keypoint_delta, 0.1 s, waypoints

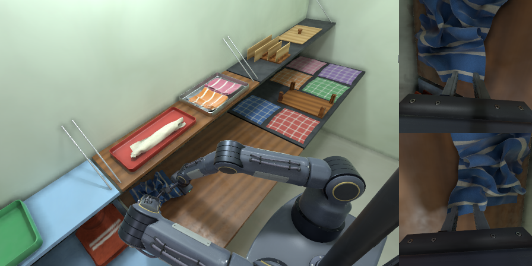R -210 990 636, -34 91 24, -64 -41 65, 30. L -347 989 530, -31 87 38, 66 48 -58, 30. Base. Camera 1013, -7 69 73, 100 10 0

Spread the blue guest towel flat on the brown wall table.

R516503499501502498495497504 L515505487497499503493492507 B500501500
